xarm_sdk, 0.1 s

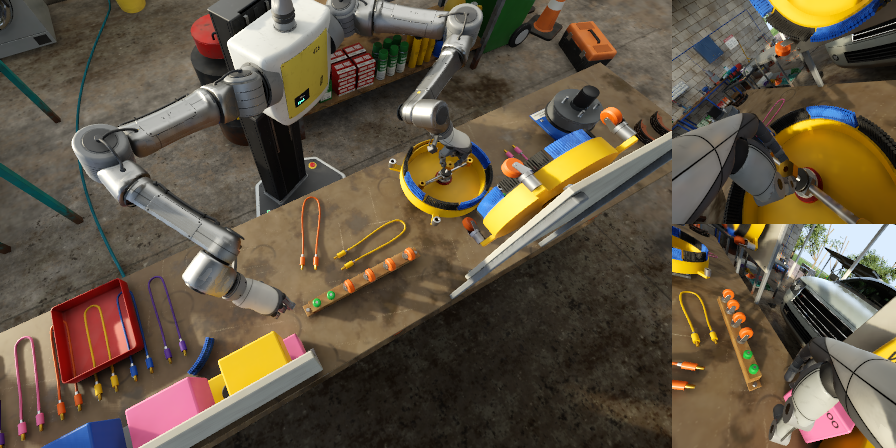R 488 -601 149, -1 9 -100, 97 23 1, 22, tips 15 24 123, 17 78 124, 7 47 80, -11 43 71. L 647 80 141, 2 2 -100, -82 -58 -3, 10, tips 16 -33 133, 16 -69 135, 7 -48 68, -11 -47 60. Base. Camera 738 -670 1024, -26 36 -90, 80 60 0
right.set_servo_cartesian([488.4, -601.4, 148.9, 179.3, -5.3, 103.6])
right.set_gripper_position(183)
right.move_thumb(15.2, 23.6, 122.6)
right.move_index(16.9, 77.6, 123.8)
right.move_middle(6.7, 46.7, 79.7)
right.move_ring(-10.9, 43.4, 71.1)
left.set_servo_cartesian([646.9, 80.5, 141.3, -178.5, 0.2, -54.8])
left.set_gripper_position(81)
left.move_thumb(15.7, -32.5, 133.4)
left.move_index(16.3, -68.9, 135.5)
left.move_middle(7.0, -48.3, 67.8)
left.move_ring(-10.9, -46.9, 60.4)
base.move(0.0, 0.0, 0.0)

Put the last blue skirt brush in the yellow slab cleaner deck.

right.set_servo_cartesian([468.7, -660.0, 142.2, 179.9, -3.6, 104.6])
right.set_gripper_position(184)
right.move_thumb(14.9, 23.0, 122.6)
right.move_index(16.6, 77.6, 123.7)
right.move_middle(6.7, 46.7, 79.8)
right.move_ring(-10.9, 43.1, 70.4)
left.set_servo_cartesian([646.9, 80.4, 141.5, -178.5, 0.2, -54.8])
left.set_gripper_position(0)
left.move_thumb(18.5, -50.9, 127.6)
left.move_index(19.4, -51.0, 129.2)
left.move_middle(6.9, -47.6, 68.3)
left.move_ring(-10.9, -46.3, 60.5)
